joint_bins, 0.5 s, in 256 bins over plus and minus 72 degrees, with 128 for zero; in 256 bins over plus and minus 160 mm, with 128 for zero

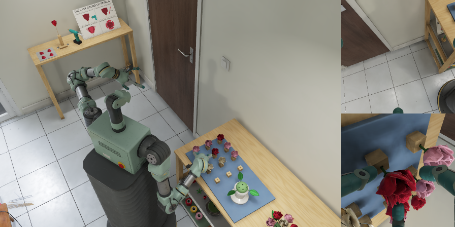R joints -14 11 20 125 66 -90 -4, 396 -288 79, 65 27 -71, 66 27 70, 61, tips 0 -38 147, 33 20 147, -34 20 147. L joints 84 64 -42 142 -128 108 -64, 419 223 493, 65 -33 -69, -33 -94 13, 142, tips 0 82 147, 71 -41 147, -71 -41 147. Torso joints 487. Base. Camera -583 -760 1708, 54 39 -74, 56 -83 -4

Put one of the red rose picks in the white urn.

128 128 128 128 128 128 128 80 128 133 128 124 125 128 133 125 127 128 128 128 128 128 128 128 255 128 128 128 128 128 128 128 128 128 128 128 128 128
